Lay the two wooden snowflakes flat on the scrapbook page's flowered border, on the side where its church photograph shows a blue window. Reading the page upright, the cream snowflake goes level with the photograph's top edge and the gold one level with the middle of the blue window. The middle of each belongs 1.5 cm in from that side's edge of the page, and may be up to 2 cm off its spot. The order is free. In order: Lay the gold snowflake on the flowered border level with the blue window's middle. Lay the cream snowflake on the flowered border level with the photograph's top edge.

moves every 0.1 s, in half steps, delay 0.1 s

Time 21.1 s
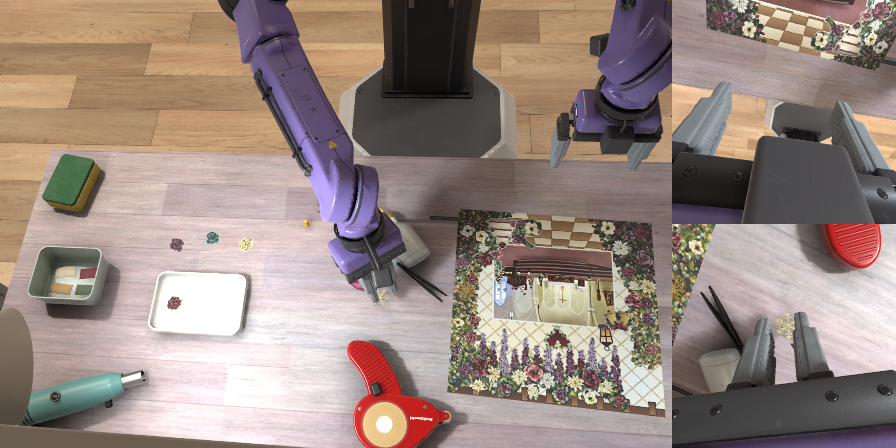C564 R495738336516595473414500450027e455670427 L571706371500600500400500508094e586623449

R496548498500520500500
R497544499500518500500
R499536498500512500500
R500524500500506500500
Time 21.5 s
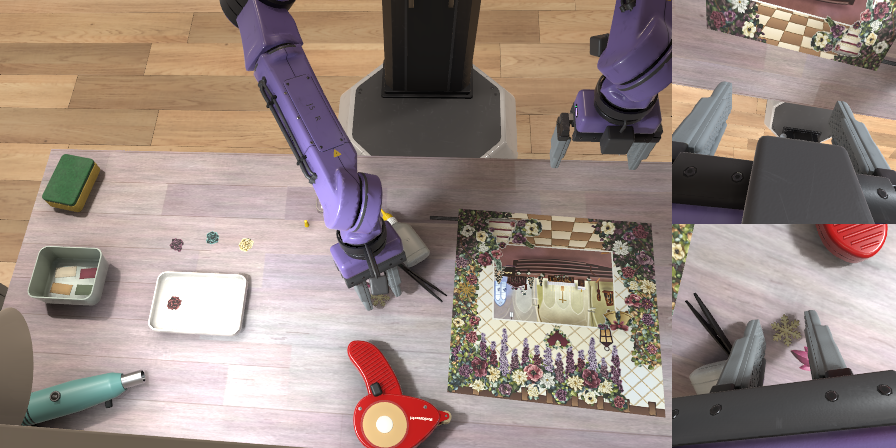C564 R494744335513595472409500458038e456673426 L571706371500600500400500508094e586623449

hold
R500506500
hold
hold
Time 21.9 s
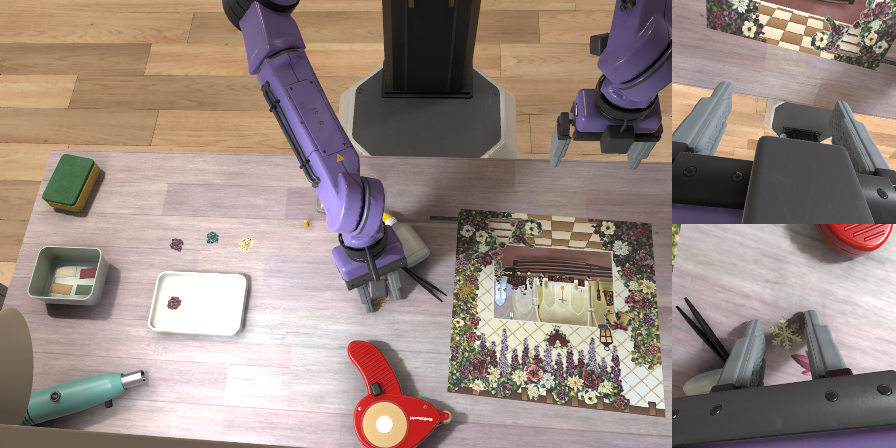C564 R494747335512595471408500460038e456675426 L571706371500600500400500508094e586623449

R500504500
R499502498500500500497
hold
hold
R501500497500500500497
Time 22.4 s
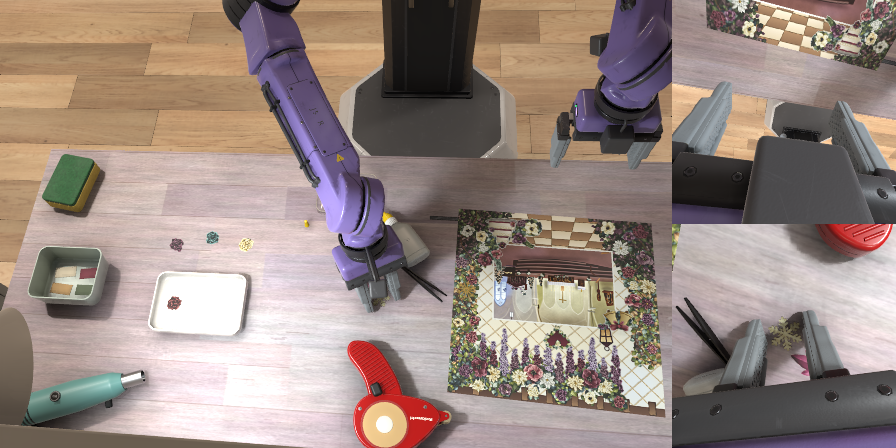C564 R494747335512595472408500460036e456675426 L571706371500600500400500508094e586623449

hold
R502500499500500500497
hold
R501500502500500500497
